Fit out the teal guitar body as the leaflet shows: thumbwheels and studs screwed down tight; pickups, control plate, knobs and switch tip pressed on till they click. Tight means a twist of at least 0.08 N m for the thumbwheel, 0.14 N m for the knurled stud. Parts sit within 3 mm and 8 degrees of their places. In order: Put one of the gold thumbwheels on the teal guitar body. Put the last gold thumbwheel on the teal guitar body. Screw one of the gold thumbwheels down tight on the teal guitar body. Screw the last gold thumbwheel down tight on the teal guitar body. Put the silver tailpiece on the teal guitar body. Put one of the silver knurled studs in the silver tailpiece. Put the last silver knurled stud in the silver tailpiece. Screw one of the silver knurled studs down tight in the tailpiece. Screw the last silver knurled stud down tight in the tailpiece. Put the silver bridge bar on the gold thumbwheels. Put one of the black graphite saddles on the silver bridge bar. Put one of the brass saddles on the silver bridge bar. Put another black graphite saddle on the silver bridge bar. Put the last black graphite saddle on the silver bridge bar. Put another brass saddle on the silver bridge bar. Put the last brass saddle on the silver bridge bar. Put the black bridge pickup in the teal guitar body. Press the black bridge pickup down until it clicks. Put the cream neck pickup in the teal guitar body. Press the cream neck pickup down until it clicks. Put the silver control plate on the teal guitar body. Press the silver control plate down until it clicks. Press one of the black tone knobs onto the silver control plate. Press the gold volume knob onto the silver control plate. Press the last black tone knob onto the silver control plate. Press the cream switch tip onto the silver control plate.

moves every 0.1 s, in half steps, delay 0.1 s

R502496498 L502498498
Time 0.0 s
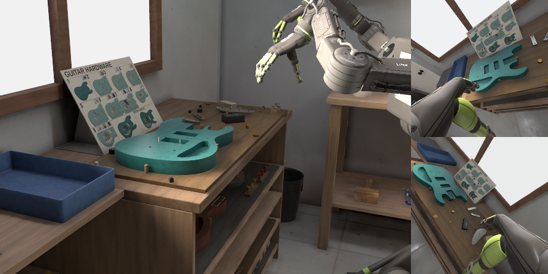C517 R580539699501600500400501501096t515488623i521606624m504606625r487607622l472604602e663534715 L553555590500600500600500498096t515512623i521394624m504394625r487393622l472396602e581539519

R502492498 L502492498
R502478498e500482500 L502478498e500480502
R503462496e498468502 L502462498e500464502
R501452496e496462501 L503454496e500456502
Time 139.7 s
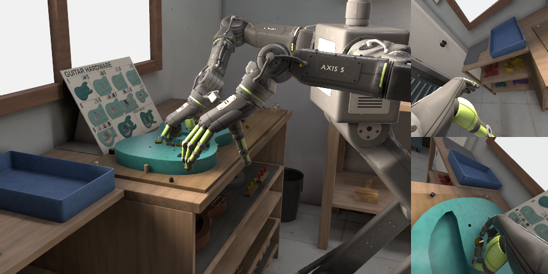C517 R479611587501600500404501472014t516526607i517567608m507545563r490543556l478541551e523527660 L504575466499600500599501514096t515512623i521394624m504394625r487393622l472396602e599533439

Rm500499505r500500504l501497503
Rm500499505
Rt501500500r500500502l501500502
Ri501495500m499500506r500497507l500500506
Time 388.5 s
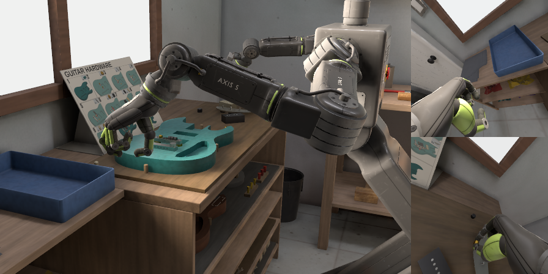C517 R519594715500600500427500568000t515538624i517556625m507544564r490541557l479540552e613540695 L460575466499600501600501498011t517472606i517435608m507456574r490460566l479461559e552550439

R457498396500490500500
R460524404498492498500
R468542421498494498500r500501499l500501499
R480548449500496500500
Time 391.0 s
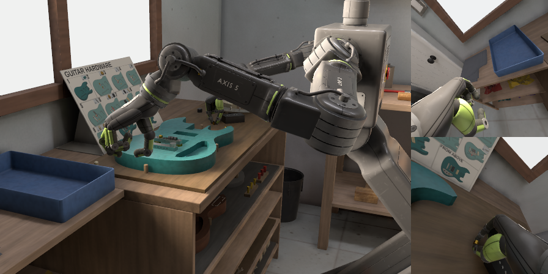C517 R508617689500600500421500562002t515535624i517558625m507545563r490543556l478542551e601551692 L459575466499600501600501498011t517472606i517435608m507456574r490460566l479461559e552549439

Rt500494500i499507500m500499504r500497504l500499503
Ri499504500m500499508r500498506l501498506
R500498500500498500500l501499503
R500496502500484500500m500500503l500500502
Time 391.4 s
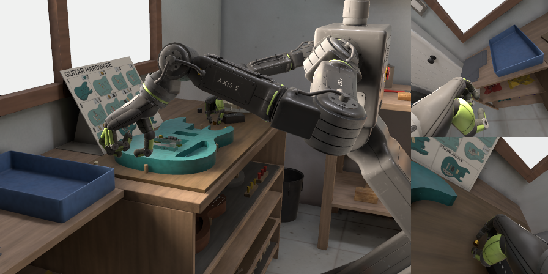C517 R508617689500600500421500562011t515529624i516565625m507543569r490540561l478540555e601551692 L459575466499600501600501498011t517472606i517435608m507456574r490460566l479461559e552549439

R500494502500468500500m499500502r500500502l500500502
R502496502498448500500m499500502r500500502
R502498500498432500500r500500502
R502498502500432500500m500500502r500500502l500500502e509478505
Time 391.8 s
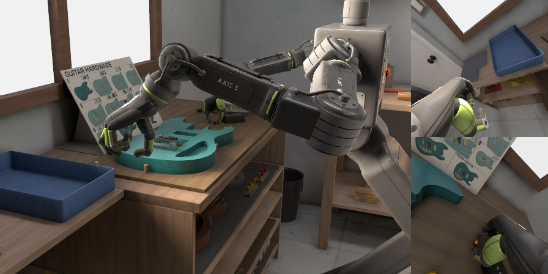C517 R508617689501600499407501536011t515528624i516565625m506543572r490540564l478540558e604549693 L459575466499600501600501498011t517472606i517435608m507456574r490460566l479461559e552549439

R502498502500436500500m500500502r500500502
R502496502500438500500l501500501
R502498500500436502500
R500498500500436502500
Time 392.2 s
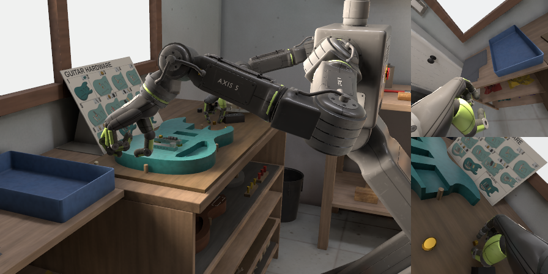C517 R508617689501600500401501489011t515528624i516565625m506543574r490540566l479540559e603547693 L459575466499600501600501498011t517472606i517435608m507456574r490460566l479461559e552549439

R502500500500432500500
R502498498498426500500
R500498498498426502500
R500498498500434502500
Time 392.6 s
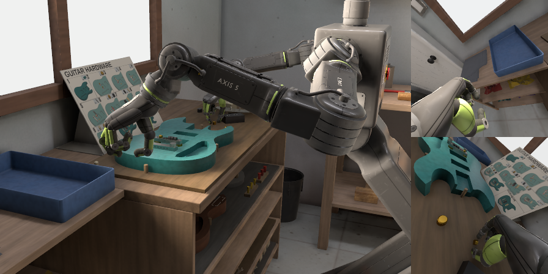C517 R508617689501600499419500442011t515528624i516565625m506543574r490540566l479540559e595552690 L459575466499600501600501498011t517472606i517435608m507456574r490460566l479461559e552549439

R502500500500450500500
R502500500500468500500
R502500500500482500500
hold
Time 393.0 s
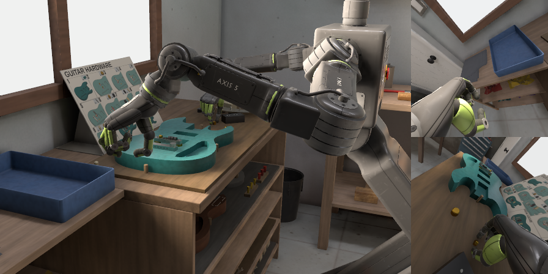C517 R508617689501600499442500419011t515528624i516565625m506543574r490540566l479540559e587553688 L459575466499600501600501498011t517472606i517435608m507456574r490460566l479461559e552549439

hold
hold
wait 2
R504498503502500500500
hold
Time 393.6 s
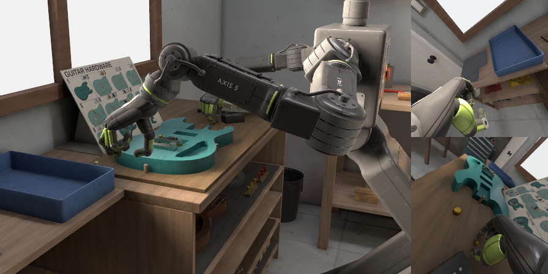C517 R508617689501600499443500418011t515528624i516565625m506543574r490540566l479540559e587553688 L459575466499600501600501498011t517472606i517435608m507456574r490460566l479461559e552549439

hold
hold
R502500498t500504500i500496500
R501502496
Ri500495500
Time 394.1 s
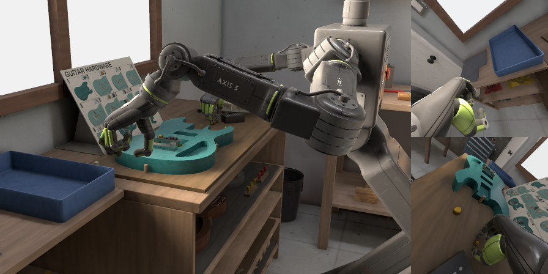C517 R508617689501600500443501418007t516531624i516563625m506543574r490540566l479540559e587553688 L459575466499600501600501498011t517472606i517435608m507456574r490460566l479461559e552549439

Rt499503500i500495500
Rt499503500i500495500
Ri501495500
Rt500503500i501494500
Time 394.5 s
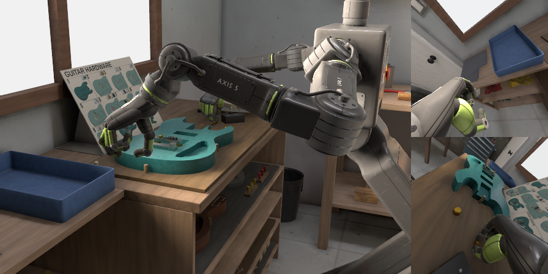C517 R508617689501600500443500418002t515534624i516558626m506543574r490540566l479540559e587554688 L459575466499600501600501498011t517472606i517435608m507456574r490460566l479461559e552549439

Rt500499500i500498499
R504498501t501504499i501495498m500500499r500500499
R504494501t501509497i501491496m500500497r500500497l500500498
R502486500t502514496i502489496
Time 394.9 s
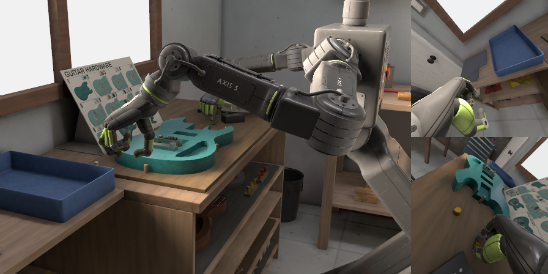C517 R508617689501600500443501418001t515534624i516556625m506543573r490540565l479540559e587553688 L459575466499600501600501498011t517472606i517435608m507456574r490460566l479461559e552549439

R500474500m500500497r500500497l500500497
R502464500i502489496m500500497r500500497
R502448500m500500497l501501498
R501432496i502488496m500500497r500500497l501501498
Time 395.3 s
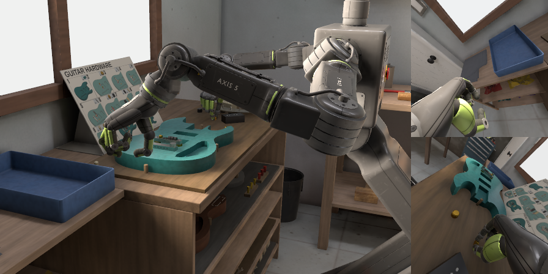C517 R508610689501600500443501418000t515535624i516556625m506543569r490540561l479540556e588551689 L459575466499600501600501498011t517472606i517435608m507456574r490460566l479461559e552549439

R494424483m500500497l501501498e503468506
R487428464498498500500m500500497r500500497l500500498e496466503
R474442434498496500500
R464460408498496500500m500500497r500501497l500500498
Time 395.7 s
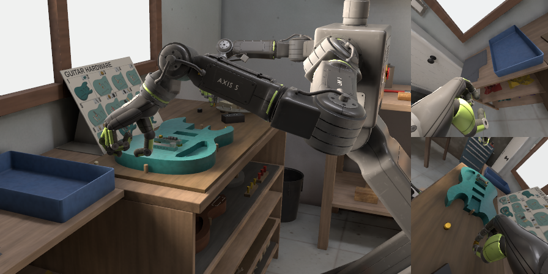C517 R505596681501600499444500417000t515535624i517556626m506544566r490540559l479540553e587544690 L460575466499600501600501498011t517472606i517435608m507456574r490460566l479461559e552549439

R456476391498496502500
R453490385498496502500e454500480
R453498383498494500500m500501498r499501499l500501499e447500473
R453498385e440500468
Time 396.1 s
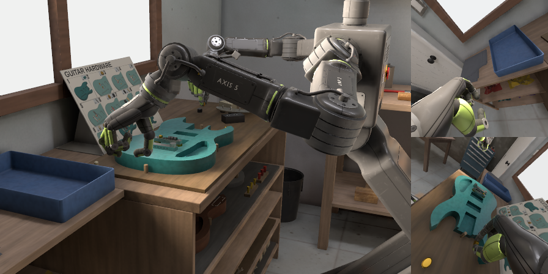C517 R494593657501600498447499415000t515535624i517556626m506544564r490541557l479541552e578544685 L459575466499600501600501498011t517472606i517435608m507456574r490460566l479461559e552549439

R453498385498496502500e438502464
R453498385497496504500r500502499e441500460
R455496383497494504500e434500451
R455498385500494502500e433498443
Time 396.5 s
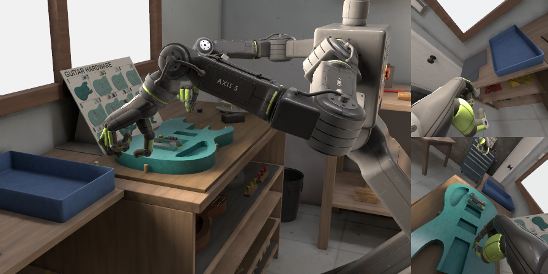C517 R483593631500600497450497413000t515535624i517556626m506545563r490543556l478542551e564544676 L459575466499600501600501498011t517472606i517435608m507456574r490460566l479461559e552549439

R453498385500496502500e434502435
R453498385498496502500e435500427
R454504387498496502500e436502419
R456512393498496502500e443506414
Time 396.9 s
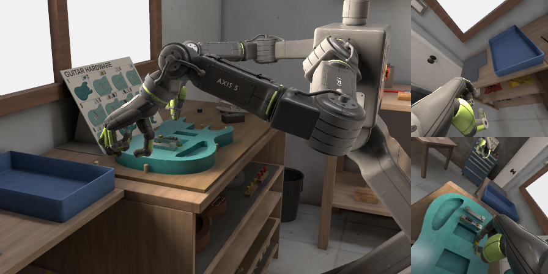C517 R472593606500600496453496412000t515535624i517556626m506545563r490543556l478542551e549544660 L459575466499600501600501498011t517472606i517435608m507456574r490460566l479461559e552549439

R469524417500496502500
R481530447
R491526477
R499518494498500502500
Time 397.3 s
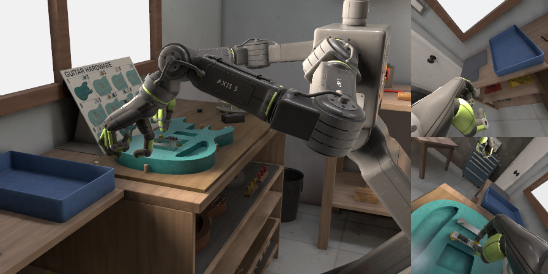C517 R466599593500600496455496411000t515535624i517556626m506545563r490543556l478542551e543547649 L459575466499600501600501498011t517472606i517435608m507456574r490460566l479461559e552549439

R504508501
R504500503500500502500t503512496
hold
R502498500
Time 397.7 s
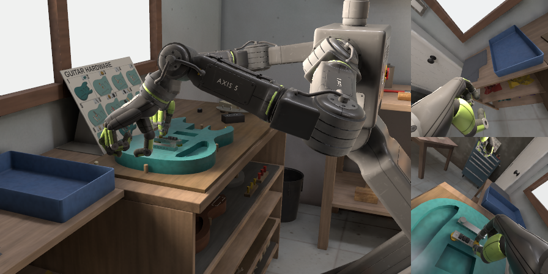C517 R466600593499600495455495411000t515535624i517556626m506545563r490543556l478542551e543548649 L459575466499600501600501498011t517472606i517435608m507456574r490460566l479461559e552549439

hold
hold
R502496500500486502500
R500496500500476502500
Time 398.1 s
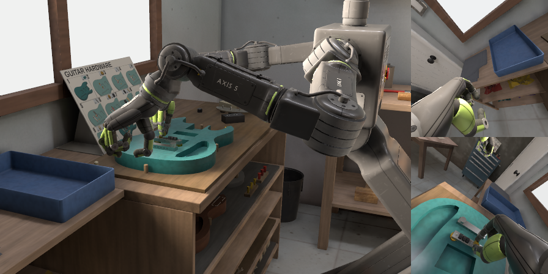C517 R466600593498600495458495409000t516535624i517556626m506545563r490543556l478542551e543548648 L459575466499600501600501498011t517472606i517435608m507456574r490460566l479461559e552549439

R500498500500482500500
hold
hold
hold
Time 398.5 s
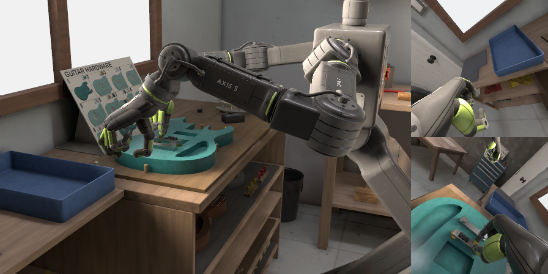C517 R466600593499600495466495406000t516535624i517556626m506545563r490543556l478542551e542549645 L459575466499600501600501498011t517472606i517435608m507456574r490460566l479461559e552549439

hold
R504500503502504502500
R504500501502506502500
R504502501500504502500
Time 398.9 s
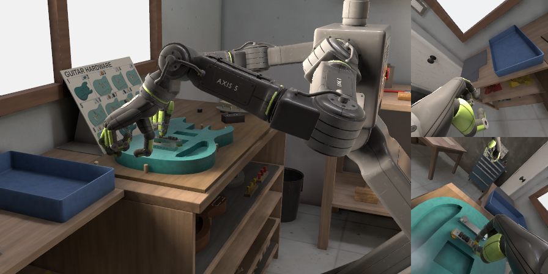C517 R466601593498600496464496407000t516535624i517556626m506545563r490543556l478542551e542549646 L459575466499600501600501498011t517472606i517435608m507456574r490460566l479461559e552549439

R502504500
R502504502
R502502500
R502502500
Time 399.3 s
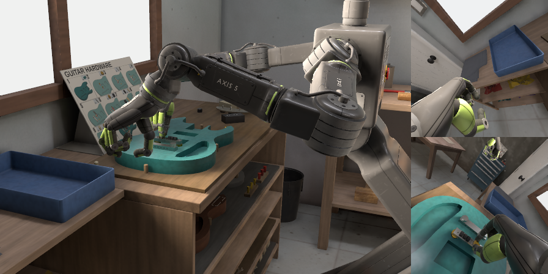C517 R466602593497600496463495407000t516535624i517556626m506545563r490543556l478542551e542550646 L459575466499600501600501498011t517472606i517435608m507456574r490460566l479461559e552549439

R502502500
R504504503
R504504503
hold
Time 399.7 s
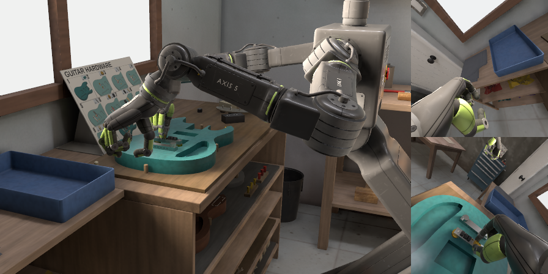C517 R466603593497600496463495407000t516535624i517556626m506545563r490543556l478542551e542550646 L459575466499600501600501498011t517472606i517435608m507456574r490460566l479461559e552549439

hold
Rt501506498i501494498
R502498500t499500500i500499500
Rt500498500i500502500
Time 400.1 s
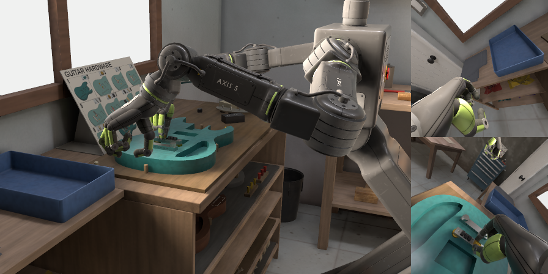C517 R466603593497600496463495407001t516535624i517556626m506545563r490543556l478542551e542550646 L459575466499600501600501498011t517472606i517435608m507456574r490460566l479461559e552549439

Rt500496500i499504500
Rt500496500i499505500
hold
Rt501500500i500504500m500500502r500499501l500499501
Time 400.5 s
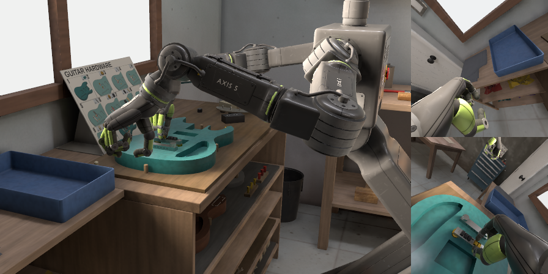C517 R466603593497600496463495407007t515530624i516561626m506545563r490543556l478542551e542550646 L459575466499600501600501498011t517472606i517435608m507456574r490460566l479461559e552549439

Rt500501500i500502500r500499502l500499504
R504496501m500499507r500498506l500499503
R504494501t499500501i499501500m500499504r500499504l501498506
Rt499499500m500499507r500498507l500500503
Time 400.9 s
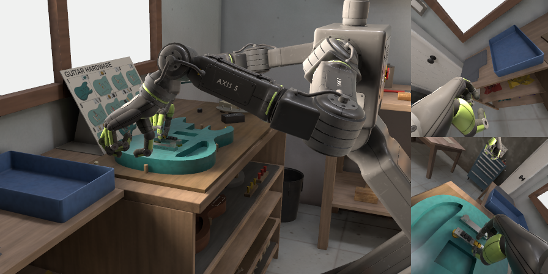C517 R466603593497600496463495407007t516531624i516563626m506544568r490541560l478540555e542550646 L459575466499600501600501498011t517472606i517435608m507456574r490460566l479461559e552549439

Rm500500505r500499505l500500503
Rm500500505r500499504l500500502
Rr500500502l501499502
R502490500t500501500i500499499m500500502l501499502
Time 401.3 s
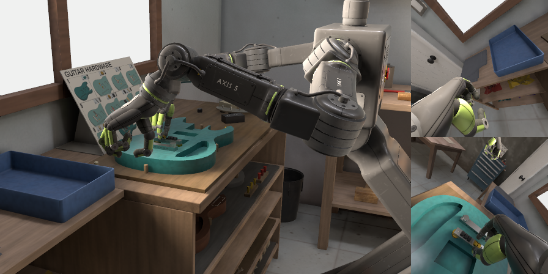C517 R466603593497600496463495407008t515530624i515564626m506543573r490540565l478539559e542550646 L459575466499600501600501498011t517472606i517435608m507456574r490460566l479461559e552549439

R502474500
R512460516500504500500i500499500e505476523
R527452542500512500500e523472557
R543458572500520500500e543474586
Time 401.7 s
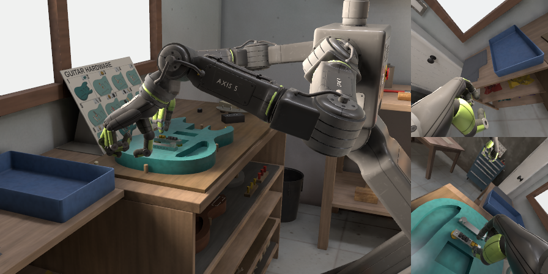C517 R468596596497600496460495409007t515531624i515563625m506543574r490540566l479539560e545546653 L459575466499600501600501498011t517472606i517435608m507456574r490460566l479461559e552549439

R558474596498526498500e563480601
R566488612498530498500
R570494614498530498500
R570498612498530498500
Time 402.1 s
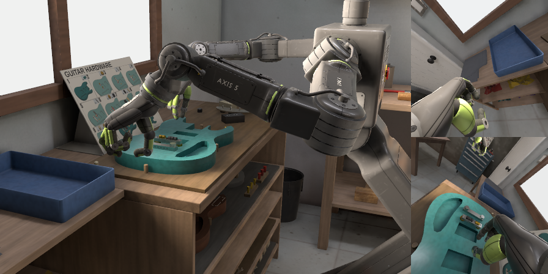C517 R481592619497600496441495419007t515531624i515563626m506543574r490540566l479539560e562543675 L459575466499600501600501498011t517472606i517435608m507456574r490460566l479461559e552549439

R568498612501532496500e598490571
R568498614501532496500e599484561
R568498614500530498500e600488551
R568500614500530498500e601494542
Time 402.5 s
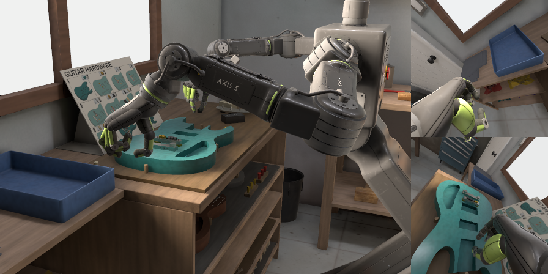C517 R496592643498600497424496435007t515531624i515563626m506543574r490540566l479539560e584541689 L459575466500600501600501498011t517472606i517435608m507456574r490460566l479461559e552549439

R568498614500532498500e602490534
R568498614500532498500e600488525
R568498614500530498500
R568498614500530498500
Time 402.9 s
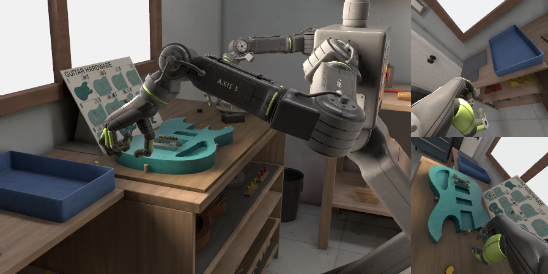C517 R511592668498600498411497455007t515531624i515563626m506543574r490540566l479539560e606539694 L459575466499600501600501498011t517472606i517435608m507456574r490460566l479461559e552550439

R568500614500532498500
R568498616500532498500
R568500614500530498500
R568498614500530498500e561488494
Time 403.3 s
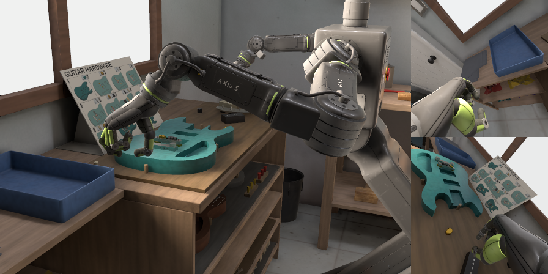C517 R526592692499600498403498477007t515531624i515563626m506543574r490540566l479539560e623538694 L460575466499600501600501498011t517472606i517435608m507456574r490460566l479461559e552550439

R566498614500532498500e553486493
R566498614500532498500
R566500614502532498500
R568500614502532498500
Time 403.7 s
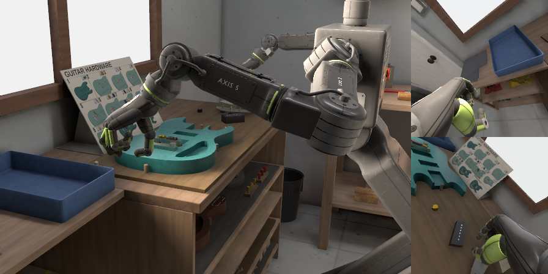C517 R540592717500600498400500501007t515531624i515563626m506543574r490540566l479539560e633536692 L460575466499600501600501498011t517472606i517435608m507456574r490460566l479461559e552549439

R568498614502530498500
R566500614500530498500
R566502614500532500500
R563514607502530500500
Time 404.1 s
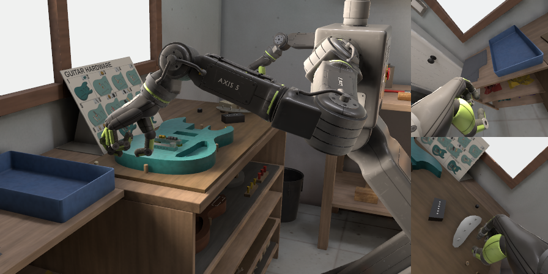C517 R555592742500600499403500524007t515531624i515563626m506543574r490540566l479539560e636536692 L460575466499600501600501498011t517472606i517435608m507456574r490460566l479461559e552549439

R556530598502528498500
R543542574502522498500
R526548546502512498500
R511542522502506498500
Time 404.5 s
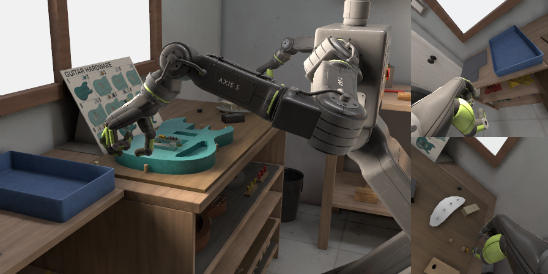C517 R565600758501600500408501539007t515531624i515563626m506543574r490540566l479539560e632539693 L460575466499600501600501498011t517472606i517435608m507456574r490460566l479461559e552549439

R501528506
R500514500
hold
hold
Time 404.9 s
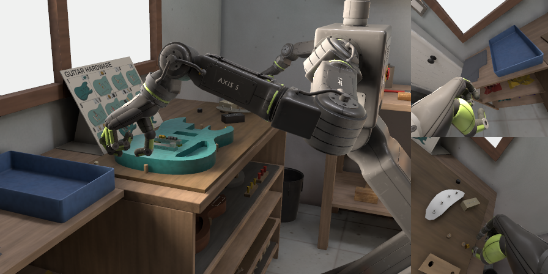C517 R565605759501600500409501540007t515531624i515563626m506543574r490540566l479539560e630540693 L460575466499600501600501498011t517472606i517435608m507456574r490460566l479461559e552549439

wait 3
R496500497
hold
hold
R500498500
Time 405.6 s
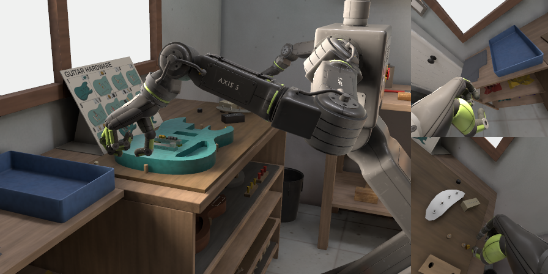C517 R565605759501600500408501540007t515531624i515563626m506543574r490540566l479539560e630540693 L460575466499600501600501498011t517472606i517435608m507456574r490460566l479461559e552549439

hold
R500500500500496502500
R500512498500478500500
R502524498500458498500
R500530500500452500500e435520504
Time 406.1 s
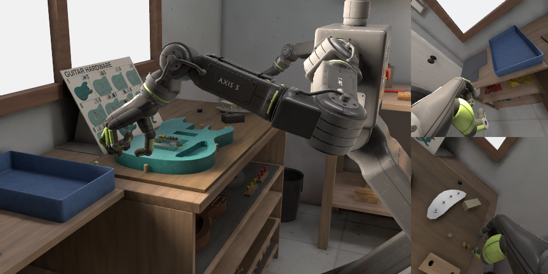C517 R565607759501600500405501530007t515531624i515563626m506543574r490540566l479539560e626542693 L460575466499600501600501498011t517472606i517435608m507456574r490460566l479461559e552549439

R500528500500456502500e419526505
R500524500500466500500e422532496
R501532496e444530495
R502526498500496500500
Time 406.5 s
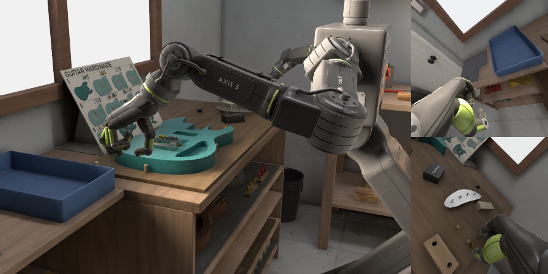C517 R565613759501600500400501502007t515531624i515563626m506543574r490540566l479539560e611548693 L460575466499600501600501498011t517472606i517435608m507456574r490460566l479461559e552549439

R502514500
hold
hold
hold
